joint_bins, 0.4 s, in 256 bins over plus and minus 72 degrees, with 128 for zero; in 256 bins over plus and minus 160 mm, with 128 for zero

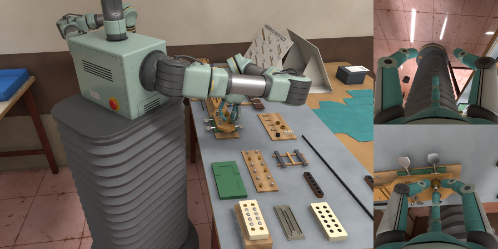R joints 77 50 -88 124 -132 104 32, 392 -210 63, -4 4 -100, -99 -16 3, 25, tips 0 -21 147, 18 10 146, -18 11 147. L joints 87 74 -76 122 -128 123 -4, 380 372 188, 0 -1 -100, 98 -18 0, 80, tips 0 48 147, 42 -24 146, -41 -24 146. Torso joints 372. Base. Camera -516 -736 709, 64 54 -55, 64 -77 -2

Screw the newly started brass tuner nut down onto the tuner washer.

139 127 114 128 135 117 48 46 128 128 128 128 128 128 128 128 128 128 128 128 128 128 128 128 144 128 128 128 128 128 128 128 128 128 128 128 128 128
